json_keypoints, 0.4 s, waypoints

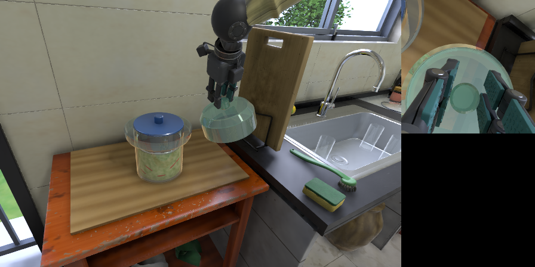R 610 -382 246, 29 -37 -88, -22 -92 32, 33. Camera 253 117 463, 56 -66 -50, -74 -67 7
{"arm": {"points": [574.6, -337.6, 351.3, 615.5, -357.6, 237.1, 603.8, -406.9, 254.0]}}

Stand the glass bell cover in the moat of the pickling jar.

{"arm": {"points": [590.8, -320.8, 425.5, 637.3, -339.9, 316.1, 635.0, -359.3, 320.4]}}
